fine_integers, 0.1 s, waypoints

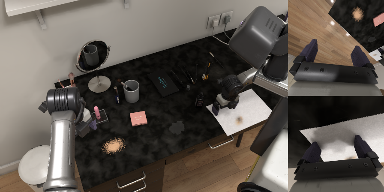R 304 -377 753, 0 0 -100, -49 -87 0, 94. L 560 269 1113, 0 0 -100, 0 -100 0, 94. Base. Camera 143 463 1809, 39 -49 -78, -80 -60 -2
30412,-37701,75317,30364,-8028,8,9369,55973,26893,111295,31400,20,-6,9400,0,0,0

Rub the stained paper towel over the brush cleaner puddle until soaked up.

31783,-32331,75118,30341,-8068,-109,9378,55972,26994,111326,31412,19,-3,9400,-14,-17,-2
